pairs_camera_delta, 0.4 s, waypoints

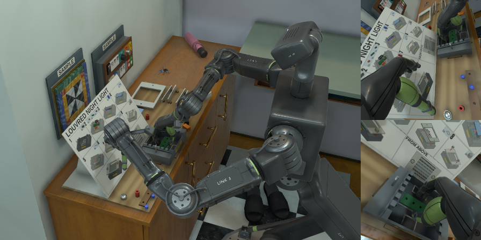R -67 86 1768, -3 80 59, -94 -23 26, 35, tips 16 22 124, 24 71 125, 7 72 125, -10 41 61, -22 40 55. L -200 125 1542, -1 80 60, 18 59 -78, 96, tips 15 12 123, 21 -106 124, 4 -106 125, -13 -107 122, -28 -104 102. Base. Camera 1181, 2 -80 -61

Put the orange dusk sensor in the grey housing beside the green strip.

R: position x=+1 y=-31 z=-24 grip=-1 thumb thumb_x=-1 thumb_y=+0 thumb_z=+0 index index_x=+0 index_y=+0 index_z=+0 middle middle_x=+0 middle_y=+0 middle_z=+0 ring ring_x=+0 ring_y=+0 ring_z=+3 little little_x=+1 little_y=-1 little_z=+4 | L: position x=+0 y=+0 z=+0 rotation rx=-0.1 ry=+0.0 rz=+0.0 thumb thumb_x=+0 thumb_y=+0 thumb_z=+0 middle middle_x=+0 middle_y=+0 middle_z=+0 | base forward=+0 left=+0 turn_left=+0.0
